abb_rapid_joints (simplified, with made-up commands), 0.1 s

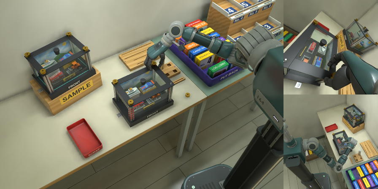R joints -33 29 59 102 68 -74 -42, 245 -546 182, 1 0 -100, 100 1 1, 35, tips 15 22 124, 24 71 125, 6 72 125, -10 41 66, -22 40 59. Torso joints 849. Base. Camera 639 327 1130, -22 -59 -78, -94 34 0
MoveAbsJ [-33.0,28.7,59.3,102.0,68.5,-74.2,-42.1], v10, fine, tool0;
g_MoveTo 34.6;
Set_thumb [14.9,21.9,124.5];
Set_index [23.5,71.2,125.4];
Set_middle [6.3,71.8,125.2];
Set_ring [-10.0,40.6,65.5];
Set_little [-21.7,39.5,59.2];
Set_torso [848.9];
Set_base [0.0,0.0,0.0];

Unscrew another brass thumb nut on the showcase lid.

MoveAbsJ [-29.9,33.9,59.7,92.6,70.3,-74.9,-46.3], v400, fine, tool0;
g_MoveTo 33.9;
Set_thumb [15.1,22.6,124.5];
Set_index [23.5,71.7,125.7];
Set_middle [6.2,71.1,125.3];
Set_ring [-9.7,40.1,65.0];
Set_little [-21.5,39.5,59.3];
Set_base [0.2,-0.2,0.0];
